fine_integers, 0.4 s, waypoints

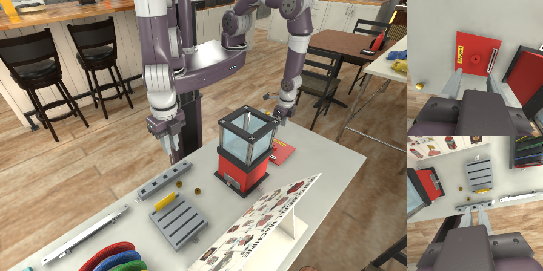R 302 -378 334, 0 0 -100, -3 -100 0, 17. L 372 170 154, -2 0 -100, 3 -100 0, 58. Base. Camera 721 -618 772, -57 51 -64, 68 73 -2
30213,-37783,33369,31405,-393,-43,1685,37171,16991,15385,-31410,-486,239,5840,0,0,0

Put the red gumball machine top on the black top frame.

30151,-37762,33374,31403,-395,-57,1685,37012,16962,6331,-31409,-461,61,5840,10,-15,-1
